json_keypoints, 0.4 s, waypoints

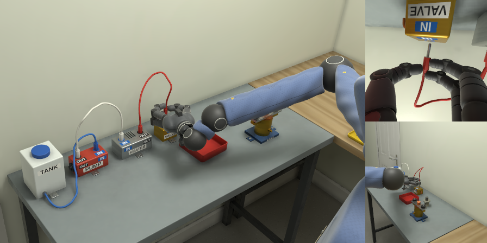R 947 -288 115, 91 -37 -17, 37 93 -5, 7, tips 0 -18 159, 15 16 160, -15 8 161. Base. Camera -104 751 1072, 56 -61 -56, -70 -71 6
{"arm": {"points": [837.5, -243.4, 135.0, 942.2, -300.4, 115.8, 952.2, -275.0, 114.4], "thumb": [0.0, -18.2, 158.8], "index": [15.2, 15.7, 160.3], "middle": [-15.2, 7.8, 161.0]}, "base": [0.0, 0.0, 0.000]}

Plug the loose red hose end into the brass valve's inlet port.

{"arm": {"points": [837.3, -243.6, 127.9, 943.3, -297.2, 108.3, 950.6, -278.7, 107.2], "thumb": [0.0, -11.0, 155.5], "index": [15.2, 10.6, 158.1], "middle": [-15.2, 0.8, 157.1]}, "base": [-0.2, 0.0, 0.000]}
